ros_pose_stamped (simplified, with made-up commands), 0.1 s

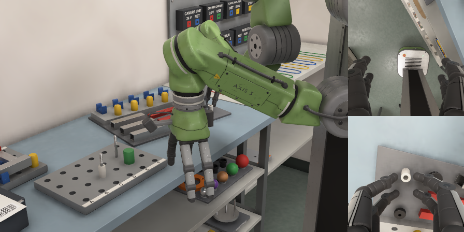R 108 -550 41, 1 1 -100, 79 61 1, 27, tips 18 -22 147, 18 21 147, -18 21 147, -18 -21 147. L 373 109 154, 0 0 -100, 0 -100 0, 126, tips 18 74 147, 18 -74 147, -18 -74 147, -18 74 147. Base. Camera 603 868 606, -24 -90 -38, -96 26 -2
right_pose: {position: {x: 0.1077, y: -0.5495, z: 0.0415}, orientation: {x: 0.443, y: 0.897, z: 0.004, w: 0.001}}
right_gripper: {position: 0.0268}
right_thumb: {thumb_x: 0.0184, thumb_y: -0.0216, thumb_z: 0.1468}
right_index: {index_x: 0.0184, index_y: 0.0212, index_z: 0.1469}
right_middle: {middle_x: -0.0184, middle_y: 0.0212, middle_z: 0.1466}
right_ring: {ring_x: -0.0184, ring_y: -0.0214, ring_z: 0.1465}
left_pose: {position: {x: 0.3726, y: 0.1087, z: 0.1543}, orientation: {x: -1.000, y: 0.000, z: 0.001, w: 0.001}}
left_gripper: {position: 0.1261}
left_thumb: {thumb_x: 0.0184, thumb_y: 0.0740, thumb_z: 0.1466}
left_index: {index_x: 0.0184, index_y: -0.0741, index_z: 0.1465}
left_middle: {middle_x: -0.0184, middle_y: -0.0741, middle_z: 0.1465}
left_ring: {ring_x: -0.0184, ring_y: 0.0741, ring_z: 0.1465}
base: {forward: 0.0000, left: 0.0000, turn_left: 0.000}

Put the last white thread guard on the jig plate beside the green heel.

right_pose: {position: {x: 0.1074, y: -0.5500, z: 0.0378}, orientation: {x: 0.443, y: 0.897, z: 0.003, w: 0.002}}
right_gripper: {position: 0.0273}
right_index: {index_x: 0.0184, index_y: 0.0219, index_z: 0.1469}
right_middle: {middle_x: -0.0184, middle_y: 0.0207, middle_z: 0.1468}
right_ring: {ring_x: -0.0184, ring_y: -0.0213, ring_z: 0.1465}
left_pose: {position: {x: 0.3727, y: 0.1089, z: 0.1543}, orientation: {x: -1.000, y: 0.000, z: 0.001, w: 0.000}}
base: {forward: 0.0000, left: 0.0001, turn_left: 0.000}
